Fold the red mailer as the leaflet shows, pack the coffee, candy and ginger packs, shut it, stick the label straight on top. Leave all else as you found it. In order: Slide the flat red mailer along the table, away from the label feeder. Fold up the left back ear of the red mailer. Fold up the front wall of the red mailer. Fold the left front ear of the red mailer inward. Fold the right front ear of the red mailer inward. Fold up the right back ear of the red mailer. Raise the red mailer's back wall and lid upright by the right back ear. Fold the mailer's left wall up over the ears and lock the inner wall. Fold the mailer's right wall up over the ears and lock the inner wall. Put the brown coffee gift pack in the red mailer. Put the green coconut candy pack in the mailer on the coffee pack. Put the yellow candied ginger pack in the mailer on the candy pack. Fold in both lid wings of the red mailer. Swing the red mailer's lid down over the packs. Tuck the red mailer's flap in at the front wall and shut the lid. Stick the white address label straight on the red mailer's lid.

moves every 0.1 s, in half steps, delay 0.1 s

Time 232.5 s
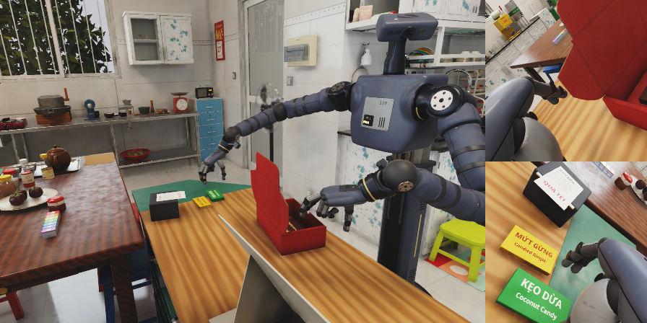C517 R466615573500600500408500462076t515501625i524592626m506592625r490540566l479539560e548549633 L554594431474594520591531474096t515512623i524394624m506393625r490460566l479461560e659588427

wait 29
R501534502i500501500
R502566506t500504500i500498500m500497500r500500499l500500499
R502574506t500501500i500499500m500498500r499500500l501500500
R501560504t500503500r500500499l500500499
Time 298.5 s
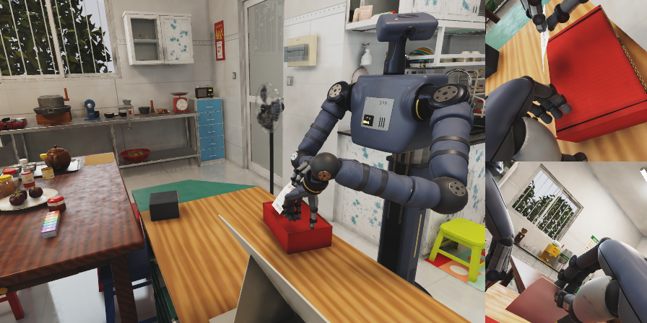C517 R545591489421557479445418485000t516543623i523553624m506554624r490543556l478542551e566596576 L546607456502600495545495411052t515487625i521419626m504419625r488418622l473417609e628577426

hold
R513516502
R526532501e532520507
R524536502e543526512
R517534505
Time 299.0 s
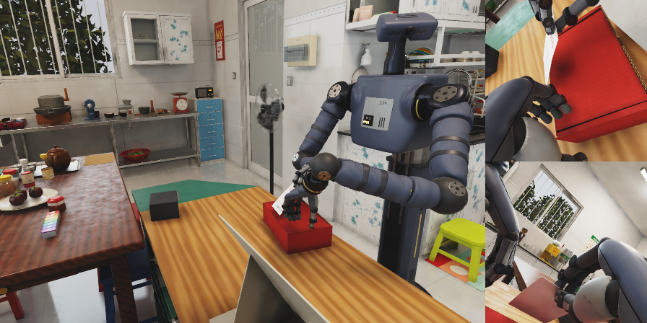C517 R548595489421557479445418485000t516543623i523553624m506554624r490543556l478542551e569598577 L546607456502600495545495411052t515487625i521419626m504419625r488418622l473417609e628577426

R521536505
R526540507
R529546509
R526546507
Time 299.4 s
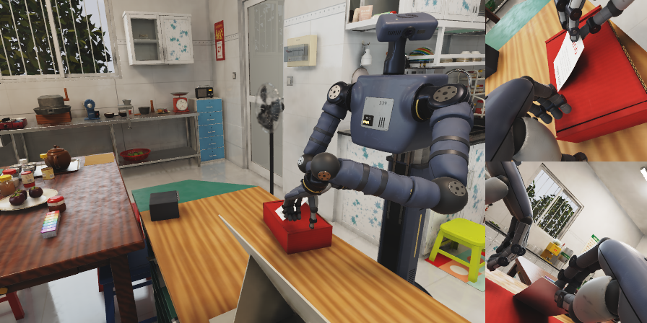C517 R553603490421557479445418485000t516543623i523553624m506554624r490543556l478542551e575602579 L546607456502600495545495411052t515487625i521419626m504419625r488418622l473417609e628577426

R521544505
R514538503
R507524502
hold
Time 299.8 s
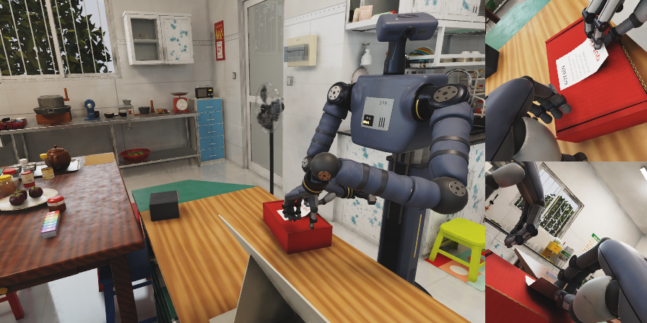C517 R557612491421557479445418485000t516543623i523554624m506554624r490543556l478542551e579604580 L546607456502600495545495411052t515487625i521419626m504419625r488418622l473417609e628577426

hold
hold
L493504534
L486508567
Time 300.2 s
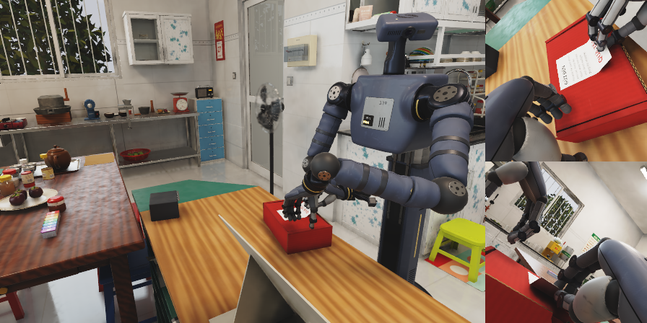C517 R557613491421557479445418485000t516543623i523554624m506554624r490543556l478542551e580604581 L546607456502600495545495411052t515487625i521419626m504419625r488418622l473417609e628577426

L483512581
L482514575
R500500500 L485516565
L487520552
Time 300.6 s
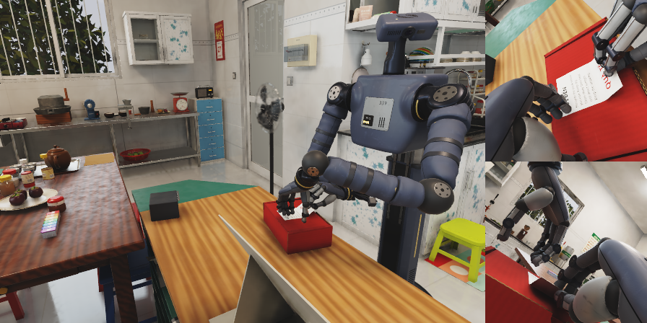C517 R557613491421557479445418485000t516543623i523553624m506554624r490543556l478542551e580604581 L542610471502600495545495411052t515487625i521419626m504419625r488419622l473417609e623580432

L492522531
Rt500508497i499494498m500496498 L498522511
R500496500t500503499i500498499m500499499
R497494499t500499500i500501500m500501500 L502508499
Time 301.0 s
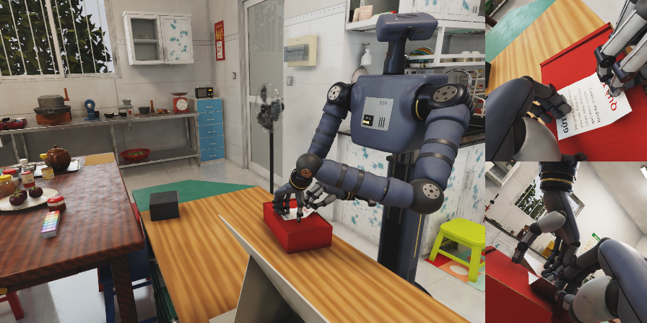C517 R557613491421557479445418485000t516543623i523553624m506554624r490543556l478542551e580604580 L540614478502600495545495411052t515487625i521420626m504419625r488419622l473417609e621582436

R497492499t500498500i500503500m500502500e490496497
R497492499t500500499i500501500m500501500 Lm499500501
R497492499t500500499i500502500m500502500 Li501499500
R498492501t500498499i500503500m500504500
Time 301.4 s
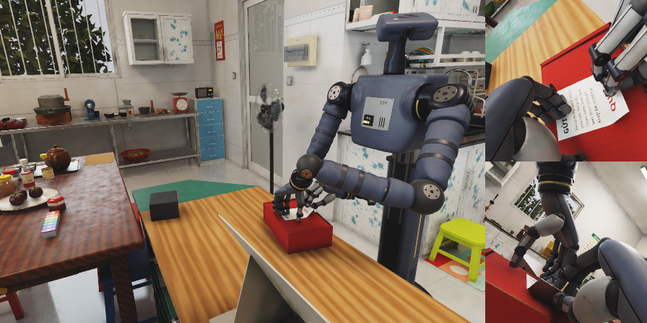C517 R557612491421557479445418485001t515539623i523555624m506555624r490543556l478542551e578603580 L540614479501600496545496411051t515487625i521420625m504420625r488419622l473417609e621582436

R500490500t500490501i500508501m500509501r500498503l501498502
R499490498t499493500i500505501m500505501r500499503l500499503 Lm500499501
R497492499t499487500i500509501m500509501r500498506l501498506 Lm500498501
R498494501t499489500
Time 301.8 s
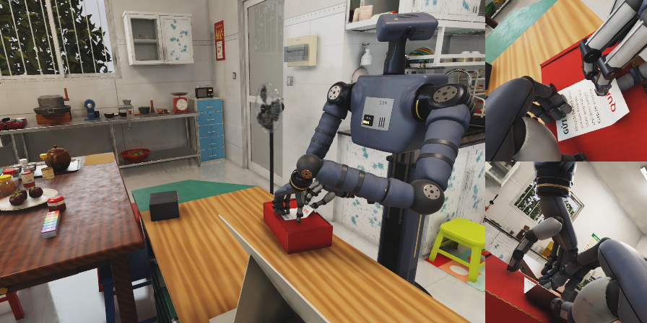C517 R556610491421557479445418485016t515531624i523561625m506562624r490542558l478541553e578603580 L540614479501600496545496411051t515487625i521420625m504421625r488419622l473417609e621582436

R500496500t500491500i500506500l500499502
R500498500t499495500r500500502l500500502
Rt499499500r500500502
Rr500500502 Lm500498501
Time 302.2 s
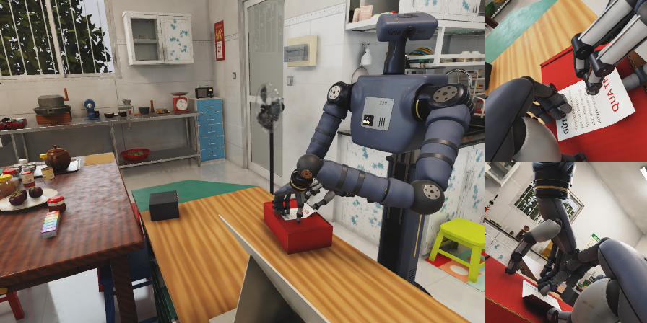C517 R556609491421557479445418485034t515520624i523568625m506568625r490541563l478539557e578603580 L540614479501600496545496411052t515487625i521420625m504420625r488419622l473417609e621582436

R503498503t500502500r500499503l501500502 Li499499500
R515494512501496496500t500508499i500497499m500497499r500499501l501500500 Lm500497501
R527486526502490493500t500511498i500496499m500496499r500500499e509504535
R516468550504484488500t500508499i500498500m500498500r500500499
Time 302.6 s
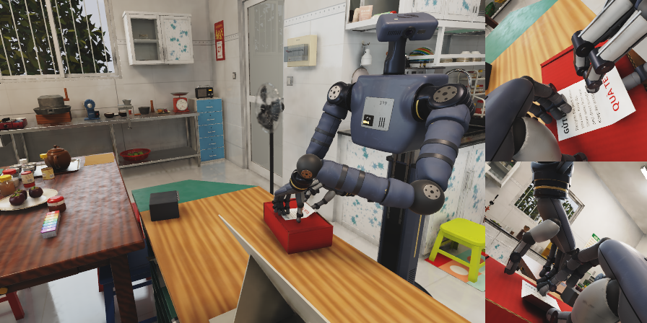C517 R557609492421558479444419484032t516521624i523568625m506568625r490540566l479539559e578603581 L540614479501600496545496411052t515487625i521419625m504420625r488419622l473417609e621582436

R494454570506480483500t499501500i500504501m500505501r500500501l500500501
R473458572506480483500t499496500i500508501m500508501 Lm499498501
R461468563506482483500t498496500e449454589 L499508496i500501500m500501500
R455476553509482484500t497493500i500507500m500507500 L500498494i500503500
